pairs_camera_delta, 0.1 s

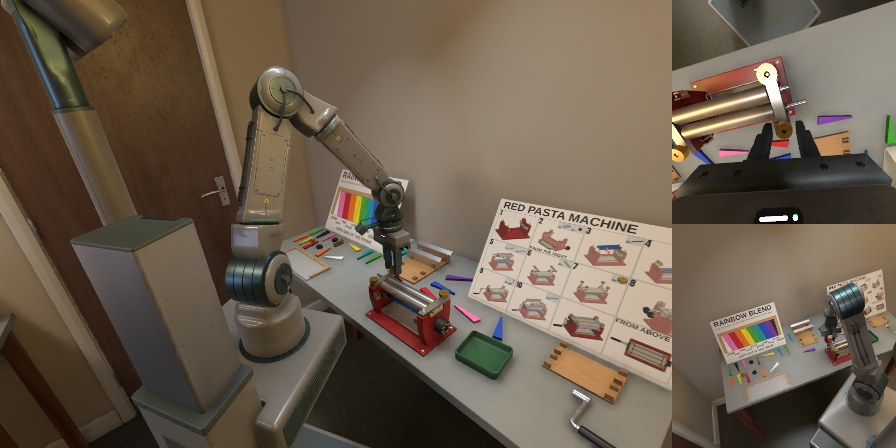R 164 124 875, 13 92 37, -44 -28 85, 33. Base. Camera 1371, -13 -92 -38

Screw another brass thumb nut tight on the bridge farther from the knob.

position x=+0 y=+0 z=+0 rotation rx=-3.8 ry=-29.1 rz=-11.6 | base forward=+0 left=+0 turn_left=+0.0
